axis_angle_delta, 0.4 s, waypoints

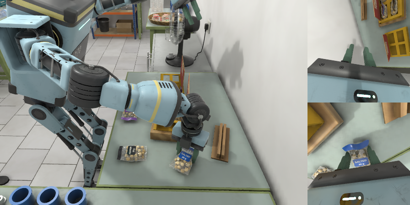R 580 -463 23, -3 -6 -100, 86 -51 0, 47. L 626 -66 384, 43 -42 -80, -63 49 -60, 30. Base. Camera 474 -924 605, -2 80 -60, 100 2 -1

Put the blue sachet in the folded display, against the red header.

right position: -1.2 -0.3 1.8; rotation: 0.06 0.01 1.00 25.7; gripper: 4.7
left position: 0.0 0.0 -0.1
base: 0.0 0.0 0.0
